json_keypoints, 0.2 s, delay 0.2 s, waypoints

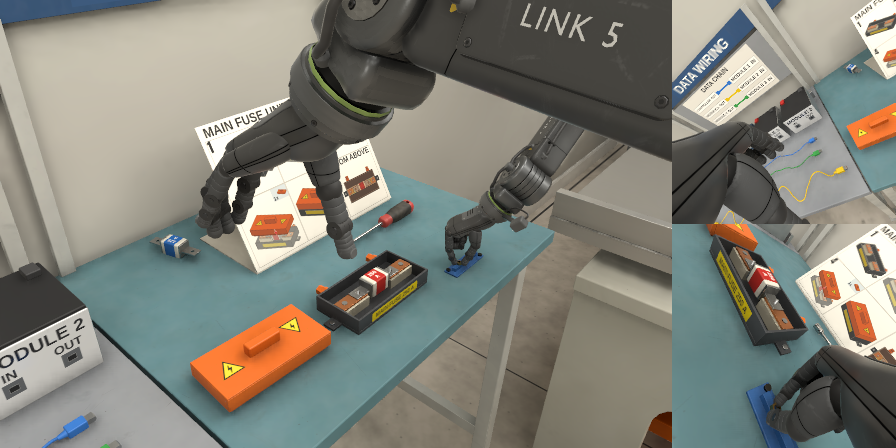R 402 -231 22, -1 0 -100, 97 26 0, 0, tips 13 30 104, 13 48 105, 5 37 57, -8 34 51, -18 33 46. L 399 376 425, 0 0 -100, -100 0 0, 81, tips 13 10 103, 18 -89 104, 3 -90 105, -11 -90 102, -24 -88 86. Base. Camera 198 680 648, 40 -76 -51, -89 -46 -1
{"right": {"points": [403.1, -231.6, 141.6, 392.8, -234.1, 21.7, 412.2, -228.9, 21.6], "thumb": [12.6, 30.5, 104.2], "index": [13.3, 48.0, 105.4], "middle": [5.2, 37.1, 56.7], "ring": [-8.4, 33.8, 51.2], "little": [-17.9, 33.2, 45.9]}, "left": {"points": [398.9, 376.2, 545.2, 348.3, 376.1, 425.3, 448.9, 376.1, 425.0], "thumb": [12.6, 10.3, 103.3], "index": [17.7, -89.0, 104.3], "middle": [3.4, -89.5, 105.2], "ring": [-10.6, -90.1, 102.1], "little": [-23.7, -87.9, 85.7]}, "base": [0.0, 0.0, 0.000]}

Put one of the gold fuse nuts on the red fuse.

{"right": {"points": [403.0, -231.6, 156.2, 392.5, -234.0, 36.2, 411.8, -229.1, 36.1], "thumb": [13.8, 41.5, 100.5], "index": [15.4, 35.8, 100.9], "middle": [5.2, 37.1, 54.3], "ring": [-8.3, 34.8, 47.8], "little": [-18.1, 35.0, 42.6]}, "left": {"points": [398.7, 376.3, 545.1, 348.3, 376.2, 425.2, 448.9, 376.2, 425.1]}}
